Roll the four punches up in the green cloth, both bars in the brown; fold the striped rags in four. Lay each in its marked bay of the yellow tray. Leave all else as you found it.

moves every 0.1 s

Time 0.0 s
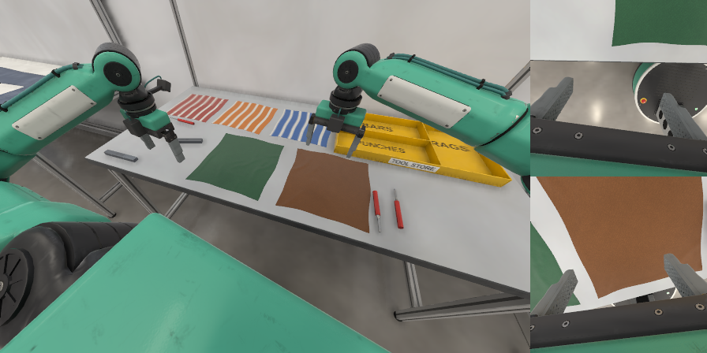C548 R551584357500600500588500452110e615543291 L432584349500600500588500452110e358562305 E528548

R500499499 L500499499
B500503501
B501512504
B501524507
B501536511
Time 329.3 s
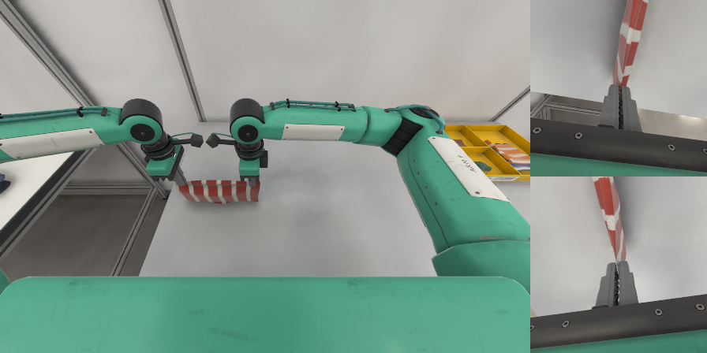C552 R494610334500600499501501600003e586564336 L440610333500600499499499400002e357545292 E500552

R501509512496500500500 L501509511496500500500
R501507514495500500500 L501508514495500500500e509500513
R501506515494500501500 L501507515493500500500
R501506515492500501500 L501505515493500500500
R501506515492500500500 L501505515492500500500
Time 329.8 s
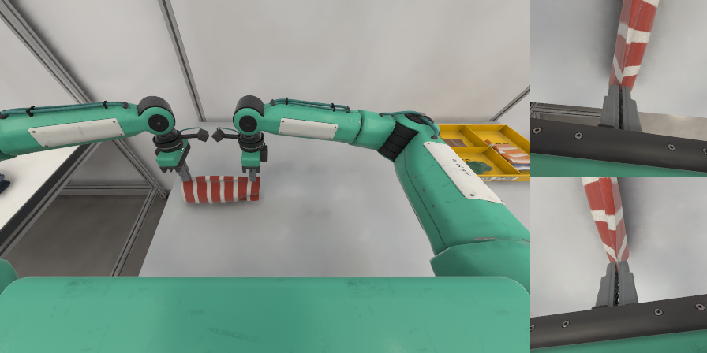C552 R495614342499599488500512599003e586568336 L441615341500599488499488401002e361546299 E500552

R500506515492500500500 L501506515492500500500
R501507515491500500500 L500507515491500500500
R502508514490500500500 L500507514491500501500
R501509514490500500500 L501508514490500501500
R501509514490500500500 L501508514489500500500
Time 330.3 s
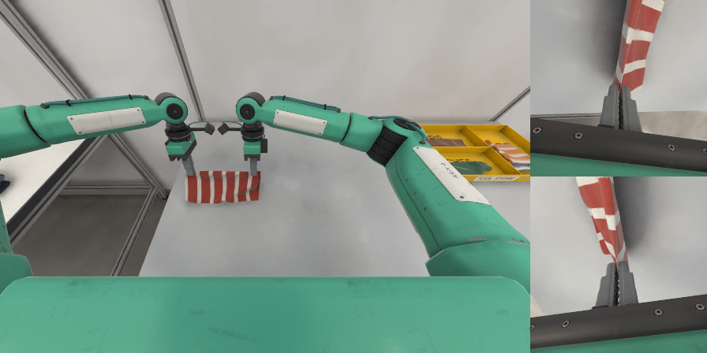C552 R494619350499595470500530595003e582572336 L441620349500596470499470404002e369549308 E500552

R501509513489500500500 L501509513489500500500
R501509513489500500500 L501509513489500500500e520507519
R501509513489500500500 L501509513489500500500e522508520
R501509513489500500500 L501509513489500500500e524509518
R500509512489500500500 L501509512489500501500
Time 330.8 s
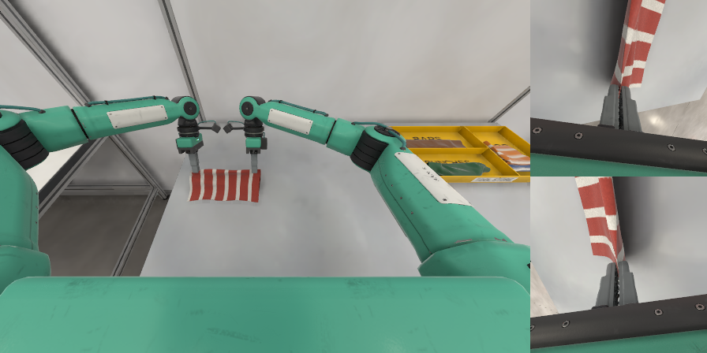C552 R495625358499586450500550586003e573577336 L441626357500587450499450413002e379554317 E500552

R500508511490500500500e478500502 L501507511490500501500
R501506510492500500500e478494503 L500506510491501500500
R501506509493500500500e478497501 L500506508492501500500
R501506508492500500500e475502499 L501506507492500500500
R501506507492500500500e473504498 L501507507492500500500
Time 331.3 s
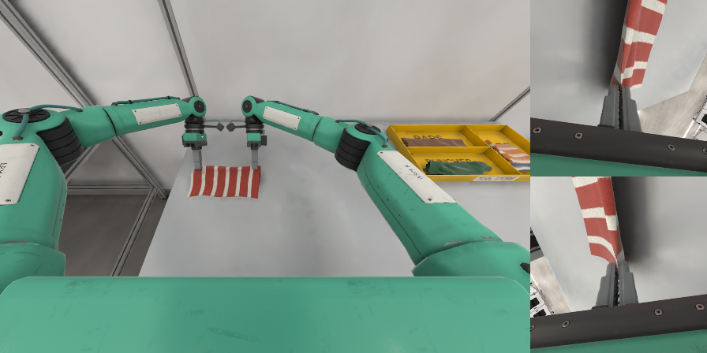C552 R494628364499576435500565576003e562576336 L441629363500576435499435424002e390559324 E500552

R501507507492500499500e469504496 L501507507492500501500
R501508505491500499500e464503495 L501505507492500501500
R501510500490499499500e459494495 L501505505493500500500
R502506502493499500500e458484495 L501504504494500500500e522508511
R502498507e467486495 L500502503496500500500e520504507
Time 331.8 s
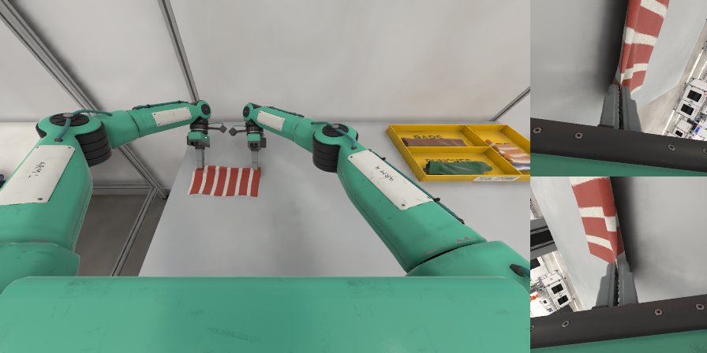C552 R495634367500564423500577564003e545574334 L441633367500566425500425434002e401564329 E500552

R501495504501501501500e483495497 L501500501
hold
hold
R502500497 L500499498499500500500
L500499499
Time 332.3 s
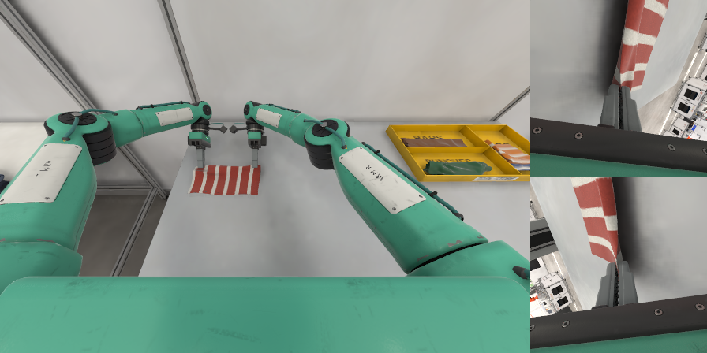C552 R494633369499564423500577564003e542571334 L441633367500565424500424435002e402564330 E500552

L501499499
R502499496
hold
hold
hold
hold
